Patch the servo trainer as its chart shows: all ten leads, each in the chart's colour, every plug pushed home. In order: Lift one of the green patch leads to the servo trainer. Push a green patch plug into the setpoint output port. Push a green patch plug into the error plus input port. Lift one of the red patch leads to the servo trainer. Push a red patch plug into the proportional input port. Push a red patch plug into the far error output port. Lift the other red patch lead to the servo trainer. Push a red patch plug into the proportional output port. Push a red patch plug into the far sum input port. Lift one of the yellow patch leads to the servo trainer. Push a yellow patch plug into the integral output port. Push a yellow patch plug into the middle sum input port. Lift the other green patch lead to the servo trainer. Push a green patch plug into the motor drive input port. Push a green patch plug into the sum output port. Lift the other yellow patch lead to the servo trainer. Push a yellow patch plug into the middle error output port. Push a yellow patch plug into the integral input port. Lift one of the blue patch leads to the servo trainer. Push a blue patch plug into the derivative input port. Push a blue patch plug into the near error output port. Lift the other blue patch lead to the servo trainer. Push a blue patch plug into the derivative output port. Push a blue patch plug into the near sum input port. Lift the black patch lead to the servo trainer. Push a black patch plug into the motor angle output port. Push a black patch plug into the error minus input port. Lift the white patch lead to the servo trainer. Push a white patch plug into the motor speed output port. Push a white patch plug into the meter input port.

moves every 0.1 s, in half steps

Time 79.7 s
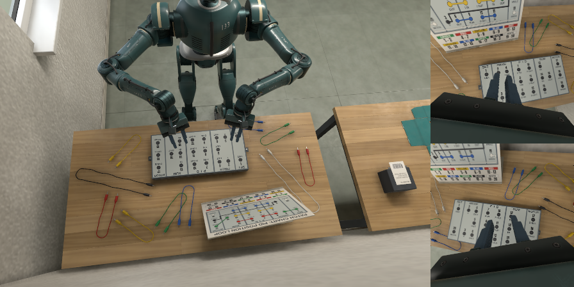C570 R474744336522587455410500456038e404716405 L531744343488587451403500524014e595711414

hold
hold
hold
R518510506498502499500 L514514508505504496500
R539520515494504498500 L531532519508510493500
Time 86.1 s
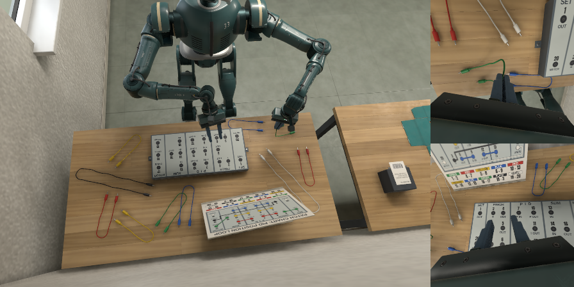C570 R512763350520577439405500469038e427726395 L589777374490599489401492512003e627725446

L518402496498444516500e513468520
L507402490498444516500
L500404487498444516500
L488404483500446517500
L480406480501446518500
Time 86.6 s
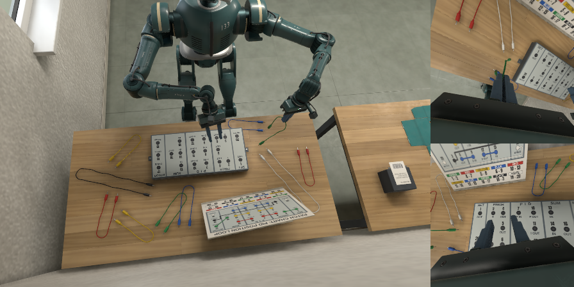C570 R512763350520576439405500469038e427726395 L589751371482596480410476463003e629717448

L466412472502444521500
L454422465502444521500
L443434459503446522500
L434442455503446522500e467470455
L429454451505446524500e464472455
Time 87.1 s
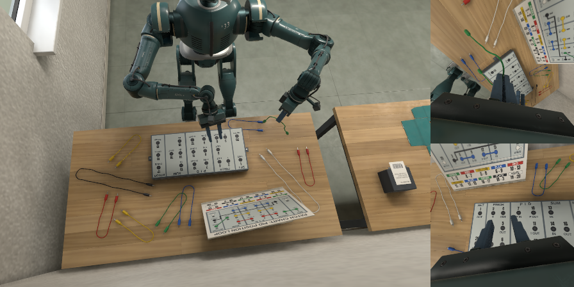C570 R512763350520577439405500469038e427726395 L577733362475593473442464427003e622710438

R503500500 L423464449505446524500
R518504499 L418480446505448526500
R538508499 L418490446505450526500
R562512497 L421502448506454525500
R581516496 L426508452506458525500
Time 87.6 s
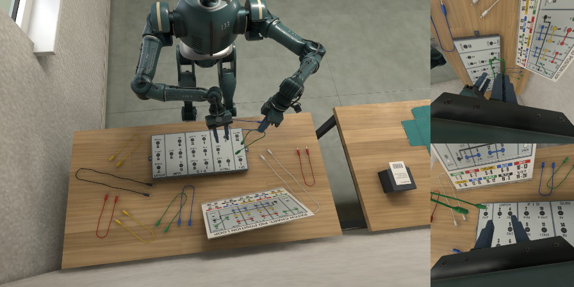C570 R522765349520577439405500469038e434727394 L553728346468588465495461408003e610707425

R589518495 L435510456506464522500e463500472
R586518495e586506500 L445510463506468519500
R573522490e572506504 L453510469504474515500
R554526485e555510507 L462512477503480512500
R532528481e534512505 L472510481503484510500
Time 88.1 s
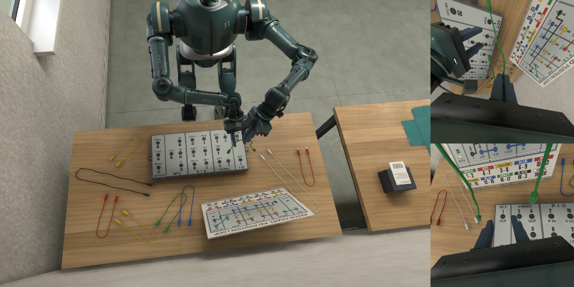C570 R541772346520577439405500469038e455729394 L540731338464585461524468408003e601707418

R513522482 L481508486502488507500
R503510490 L489504494499494504500
hold
R500500500
hold
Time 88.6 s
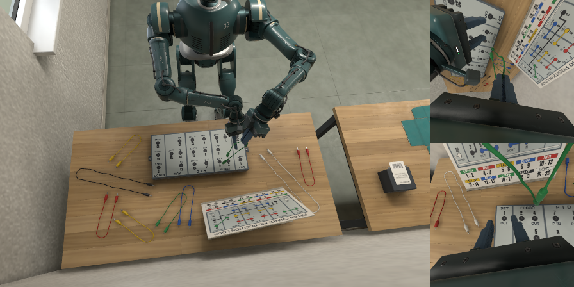C570 R542774344520577439405500469038e457730394 L539732336463584459528468410003e599708417

hold
hold
hold
hold
hold
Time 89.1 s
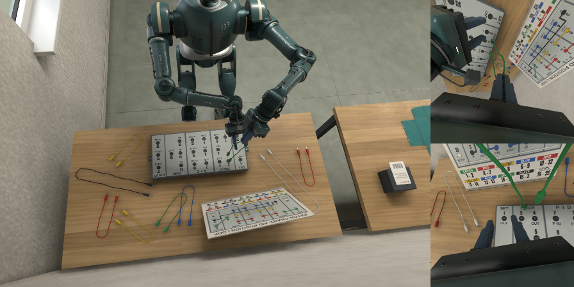C570 R542774344520577439405500469038e457730394 L539732336463584459528468409003e599708417

hold
hold
hold
hold
hold
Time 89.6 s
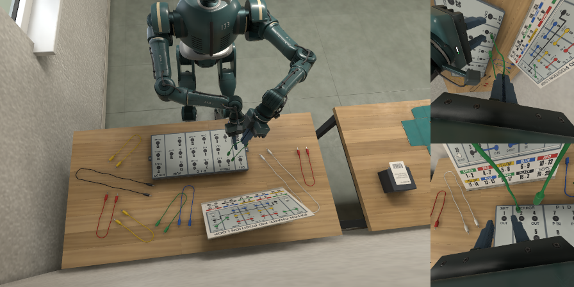C570 R541774344520577439405500469038e457730394 L539732336463584459528468409003e599708417

hold
hold
hold
hold
hold
